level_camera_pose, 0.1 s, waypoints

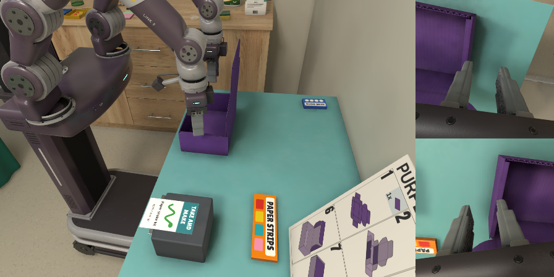R -48 476 595, 0 100 0, -12 0 99, 34. L 0 475 867, 0 100 -1, 18 1 98, 34. Base. Camera 599, -3 66 75, 100 4 0
R488619399500600500488500599034 L500619467500600499518501598034 B500500500

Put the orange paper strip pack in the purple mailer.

R483619373499600500420499560034 L501617498500600499518501598034
